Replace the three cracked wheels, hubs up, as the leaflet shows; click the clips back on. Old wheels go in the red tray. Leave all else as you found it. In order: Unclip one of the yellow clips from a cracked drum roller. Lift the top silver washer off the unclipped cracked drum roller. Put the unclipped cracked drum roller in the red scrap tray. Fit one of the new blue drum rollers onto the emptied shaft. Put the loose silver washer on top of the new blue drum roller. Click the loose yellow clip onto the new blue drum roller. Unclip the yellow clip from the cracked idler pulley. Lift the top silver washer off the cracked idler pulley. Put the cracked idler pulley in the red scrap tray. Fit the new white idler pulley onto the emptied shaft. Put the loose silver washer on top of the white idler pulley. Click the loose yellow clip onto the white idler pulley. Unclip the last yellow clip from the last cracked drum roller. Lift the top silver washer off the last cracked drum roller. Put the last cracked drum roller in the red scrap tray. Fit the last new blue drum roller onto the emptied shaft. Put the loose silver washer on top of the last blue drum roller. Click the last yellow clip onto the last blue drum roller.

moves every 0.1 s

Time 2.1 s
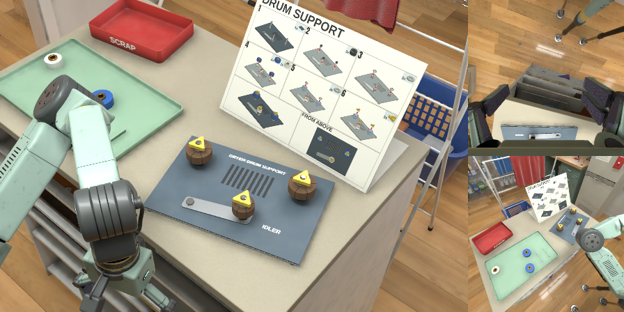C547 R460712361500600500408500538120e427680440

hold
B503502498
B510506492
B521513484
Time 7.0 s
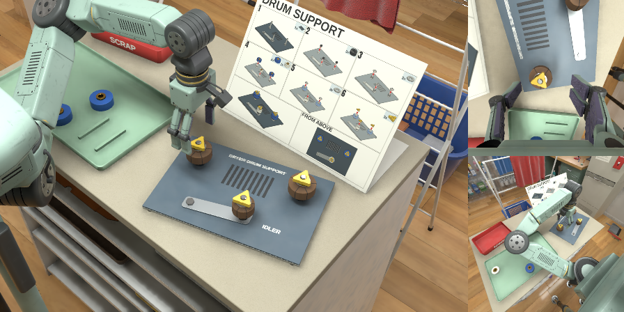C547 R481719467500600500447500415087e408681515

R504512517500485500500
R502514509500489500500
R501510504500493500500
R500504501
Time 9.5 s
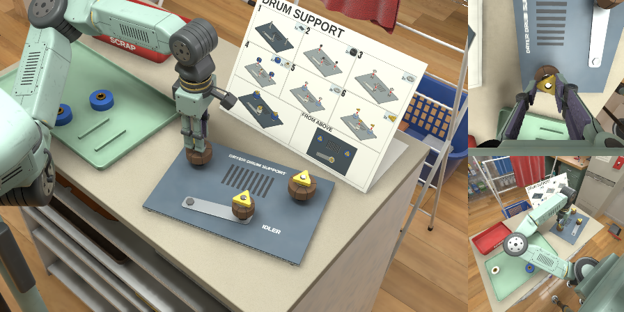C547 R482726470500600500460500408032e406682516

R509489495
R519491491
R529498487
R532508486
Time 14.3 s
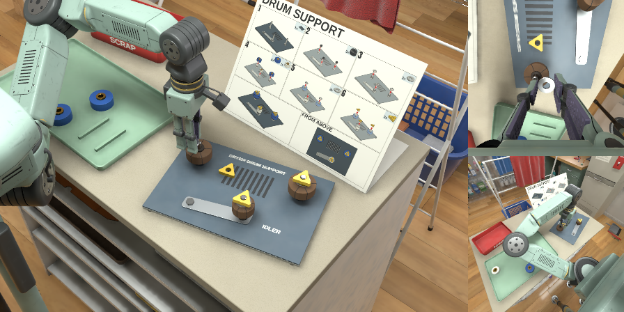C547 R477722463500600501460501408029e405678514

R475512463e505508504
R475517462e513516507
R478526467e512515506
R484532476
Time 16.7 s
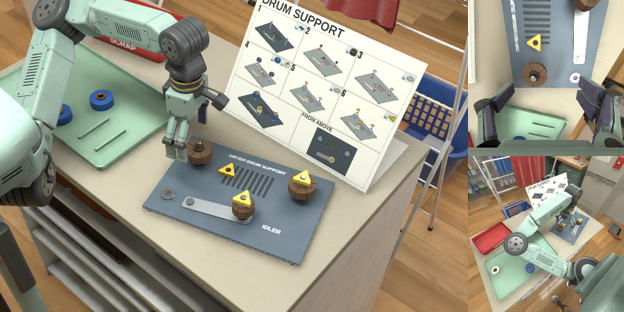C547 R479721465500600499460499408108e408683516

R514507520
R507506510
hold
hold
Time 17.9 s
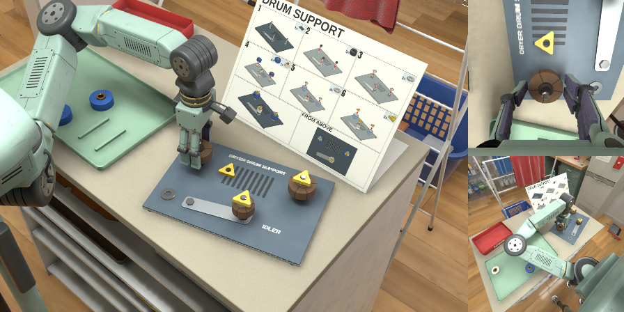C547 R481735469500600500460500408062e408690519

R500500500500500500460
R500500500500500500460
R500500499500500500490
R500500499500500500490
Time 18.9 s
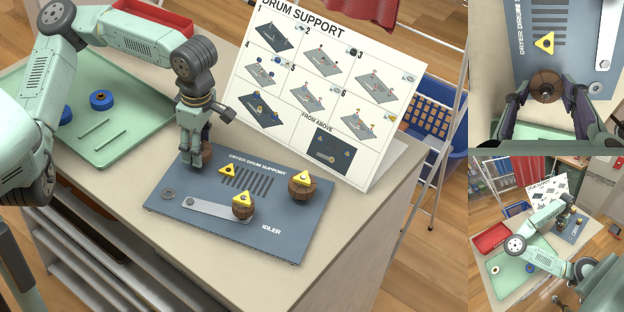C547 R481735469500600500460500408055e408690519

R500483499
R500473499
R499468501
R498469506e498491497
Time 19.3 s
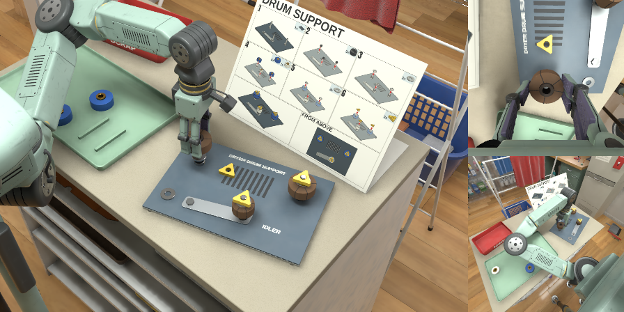C547 R481725469500600500460500408055e408686517

R496476514500501500500
R492488529
R488496543500501500500
R486502551500501500500e465503503
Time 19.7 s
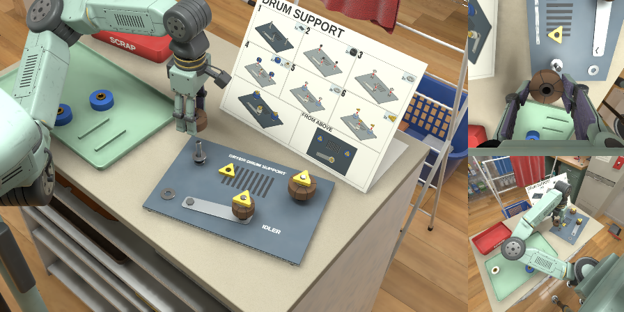C547 R478719480500600500459500409055e402688518

R485503554500502500500e465500500
R485503553e466498498
R485503555501501500500e469496496
R485503556501501500500
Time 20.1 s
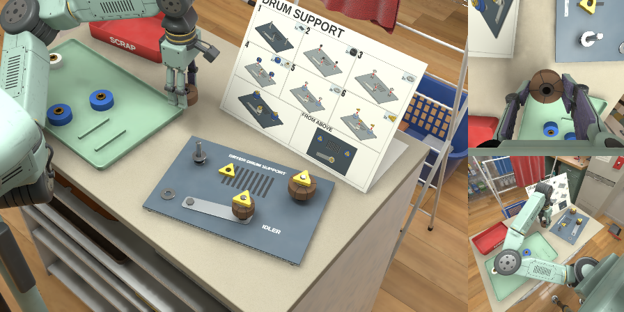C547 R472720503500600499457499410055e387687518

R485502556501502500500
R485503554501502500500e483497496
R485503553501502500500e485493495
R485502554e490499498
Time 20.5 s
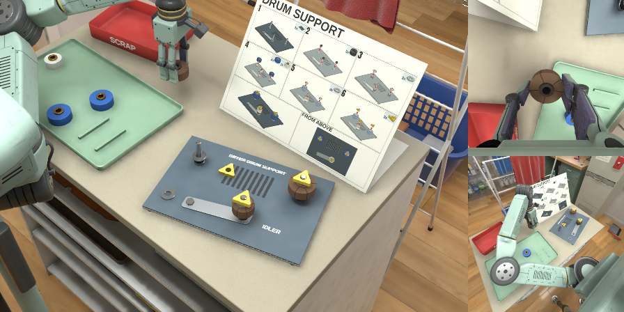C547 R465722526500600499454499411055e380687517

R486503554501501500500
R485504555501501500500
R485503555501502500500
R486503554501502500500
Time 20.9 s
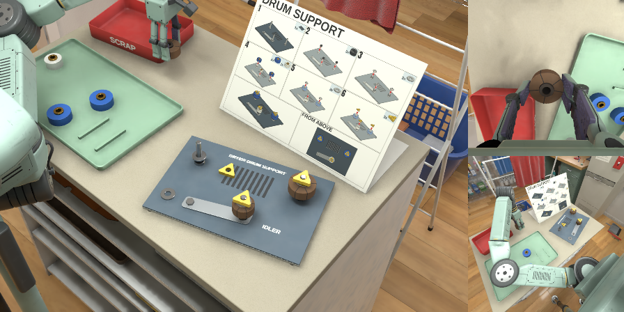C547 R459723549500600499452499412055e379690518

R486503554
R486503554501501500500
R487503553501502500500
R489505546
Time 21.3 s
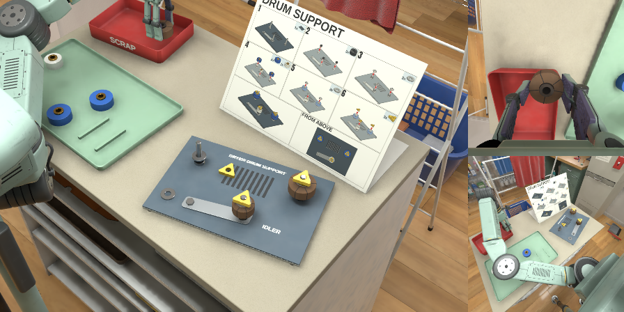C547 R452724571500600498450499413055e385692519

R491508537502501500500
R495512523502501500500
R498514512
R501510504
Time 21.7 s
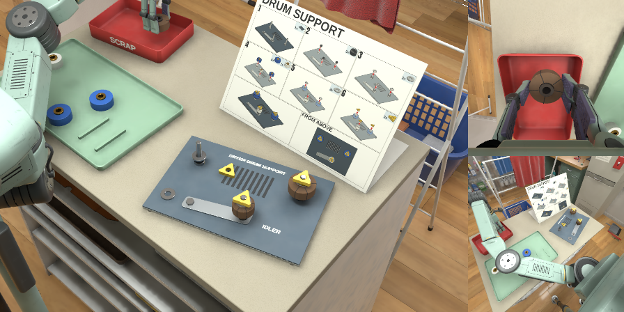C547 R449729582500600500449500414055e389694520

hold
hold
hold
R501510499
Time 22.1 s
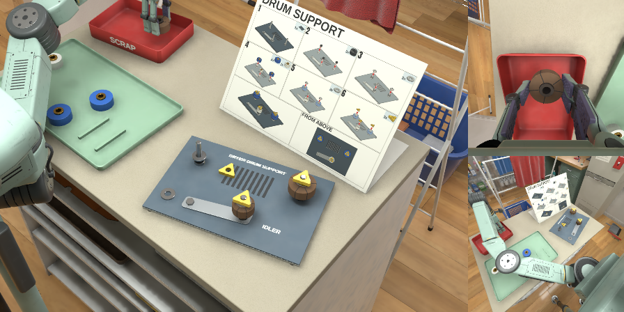C547 R449730582500600500449500414055e389695521

R501520499500501500500
R501527499
R501526500
R500519500
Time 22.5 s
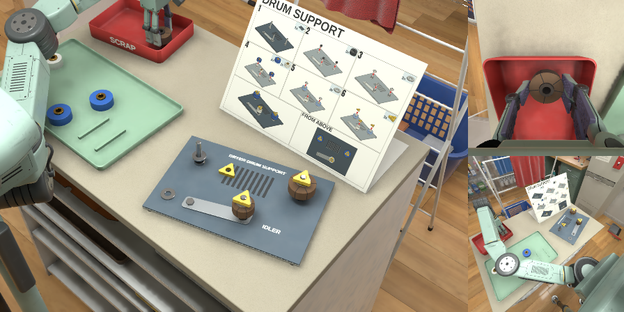C547 R450739582500600500448500414055e386699522

R500513500
hold
hold
R500500500
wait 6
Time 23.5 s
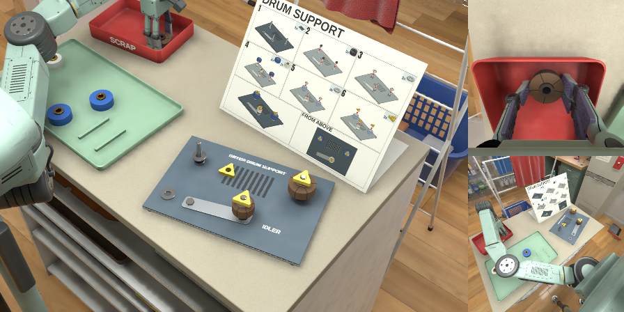C547 R450743582500600500448500414055e385701522

R500500500500500500516
R500498500
R500495500
R500491500
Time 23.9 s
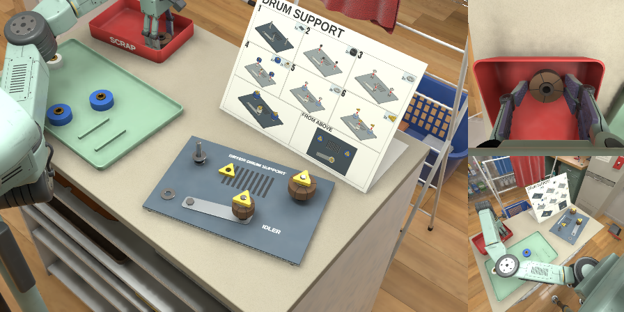C547 R450742582500600500448500414071e385701522

R500486500
R499481499
R497476495
R493474488500499500500
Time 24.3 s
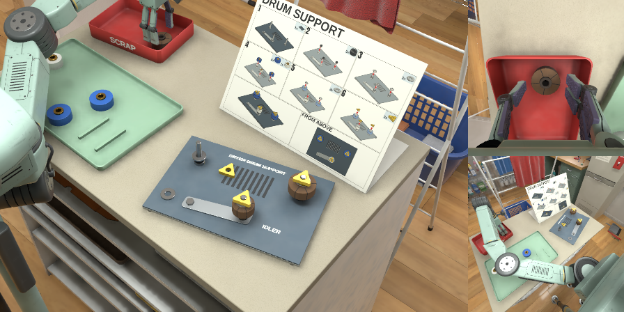C547 R449735581500600500448500414071e386697521

R486478474500498500500
R480487461500497500500e459484487
R476494453499497500500e452485483
R474497449499497500500
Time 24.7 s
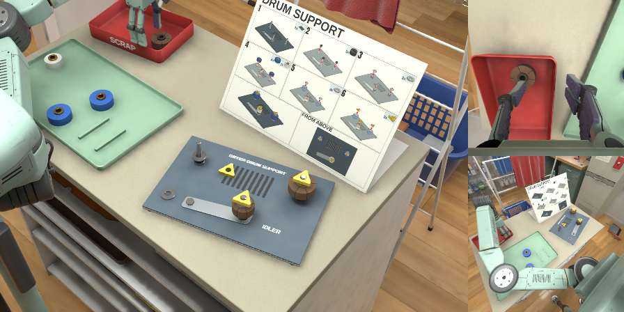C547 R442728567500600501452501413071e371691516

R473498448499498500500
R473498449498497500500
R473498449498497500500
R473498448498497500500
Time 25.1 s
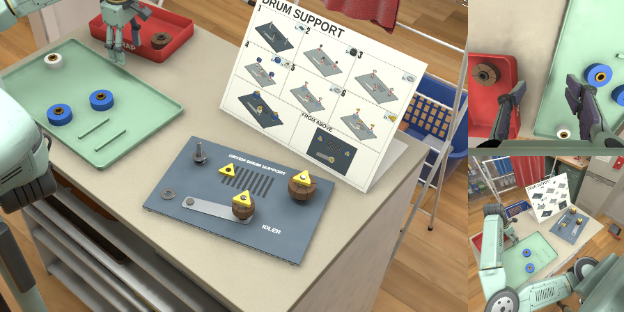C547 R431727546500600501455501411071e353689507

R473499448498497500500
R475500451
R478506457499498501500
R483512467499498501500
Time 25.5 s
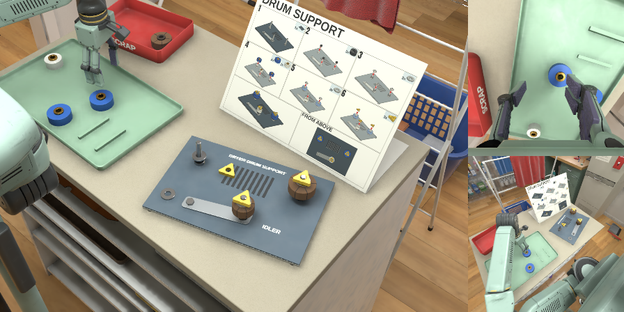C547 R421728526500600501458501409071e338690496

R490517480498498500500
R495517490
R498511497
hold
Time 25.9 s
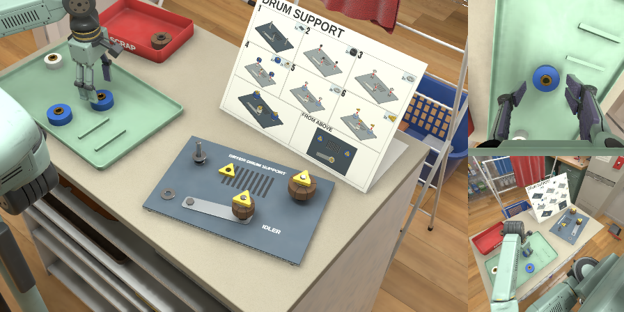C547 R418734520500600500460500408071e334693494

hold
hold
R501512500500500500497
R501523500
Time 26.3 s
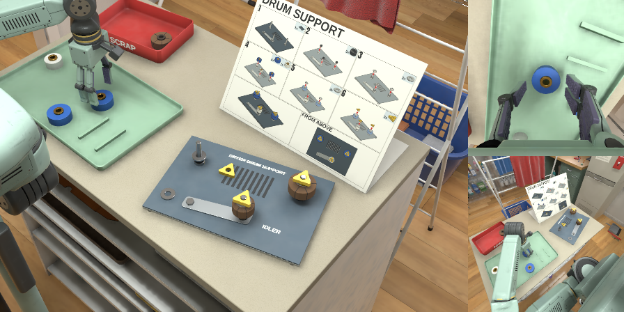C547 R418737520500600500460500408069e334694494

R501524499
R500517499
R500508500
R500503500
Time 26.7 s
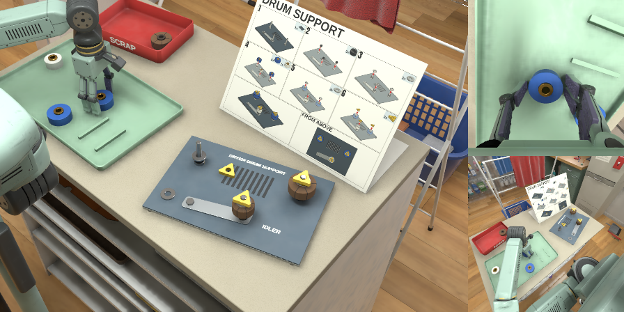C547 R418743520500600500460500408068e333697494

hold
hold
R500500500500500500460
R500500500500500500460
R500500500500500500460
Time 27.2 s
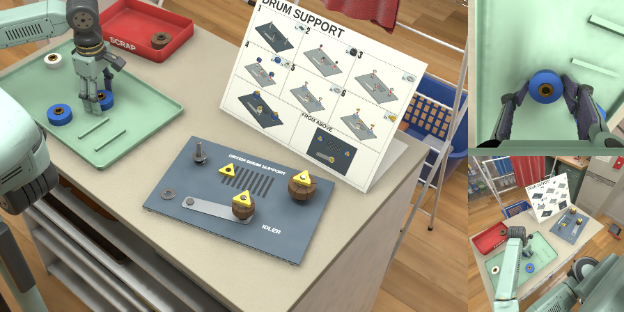C547 R418743520500600500460500408061e333697494

R500500500500500500460
R500500500500500500460
R500500500500500500490
R500500500500500500490
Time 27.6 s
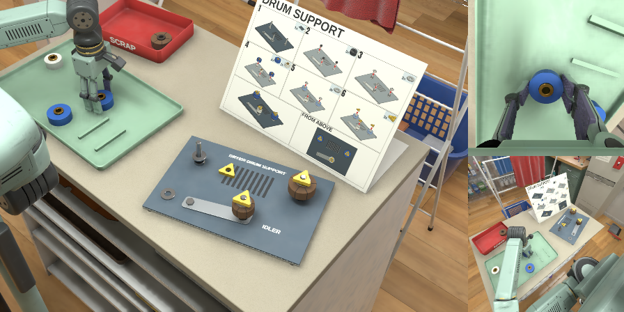C547 R418743520500600500460500408056e333697494

R500500500500500500490
R500498500
R500494500
R503487498
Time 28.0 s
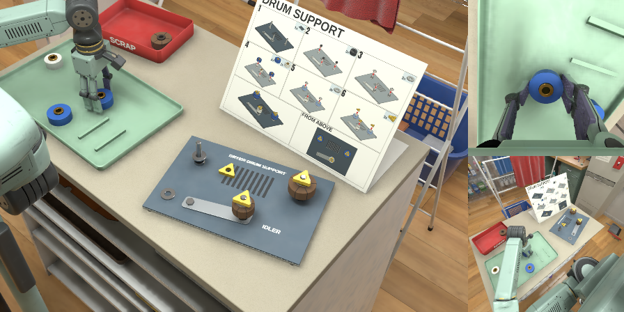C547 R418741520500600500460500408056e333697494

R507481495
R515479488
R527482478
R538486469e528475513
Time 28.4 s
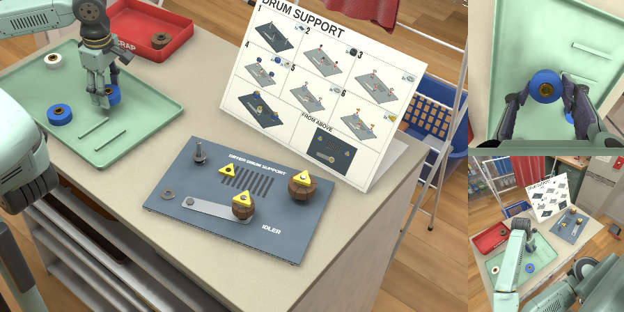C547 R427734513500600500460500408056e338691497

R543487465
R543487464
R543488465e542491523
R545488464e548494525
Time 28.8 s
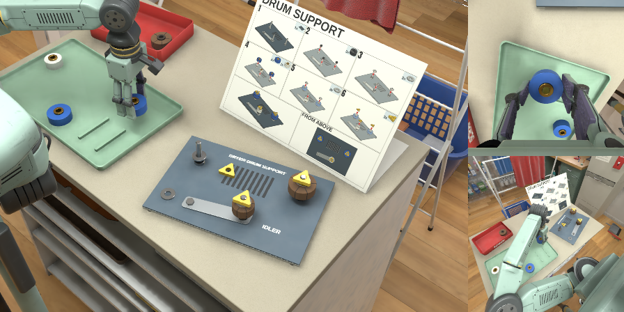C547 R445728498499600500460500408056e354682504

R544488465e552499525
R544487464e555495520
R543487464e559498517
R543488465e559495511
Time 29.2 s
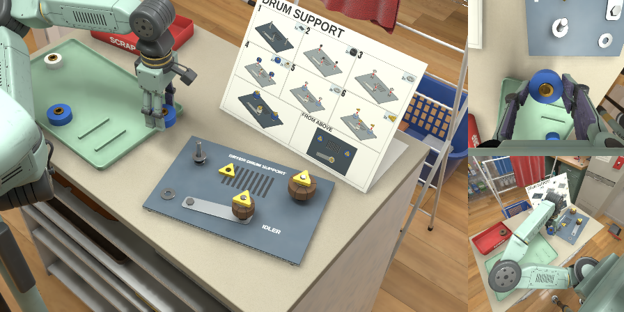C547 R463723483499600500460500408056e377680513

R543488465e561499508
R538490469e554497502
R533494473e546498499
R524501481e535506501
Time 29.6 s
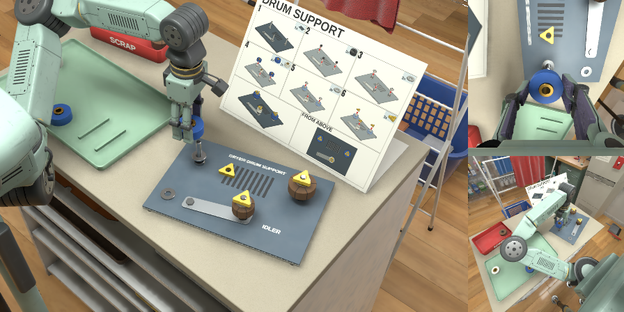C547 R478720471499600500460500408056e400678514

R514509488e523514505
R506512496
hold
R500501500
